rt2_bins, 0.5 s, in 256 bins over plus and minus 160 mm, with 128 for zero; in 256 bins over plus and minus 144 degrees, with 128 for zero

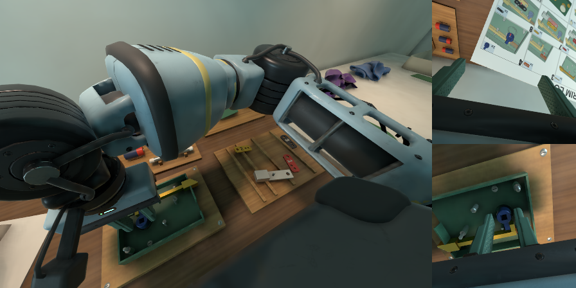R 363 55 46, -2 0 -100, 3 100 0, 30. L 397 300 317, 41 0 -91, 0 100 0, 110. Base. Head -27 48. Camera 229 -36 338, 60 -31 -74, -45 -89 0

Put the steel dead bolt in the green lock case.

0 124 72 156 128 128 143 184 128 128 128 128 128 128 0 128 128 128 128 128
